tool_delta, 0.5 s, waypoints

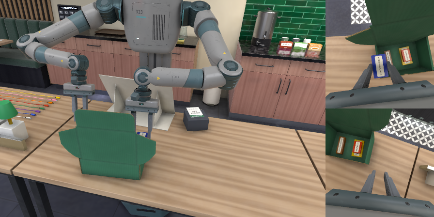R -367 573 909, -2 97 -25, -100 -1 4, 32. L -69 570 776, -2 98 -21, -99 1 13, 53. Base. Camera 724, 2 48 87, 100 -4 0

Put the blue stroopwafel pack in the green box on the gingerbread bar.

R500500500 L491554589501501492499
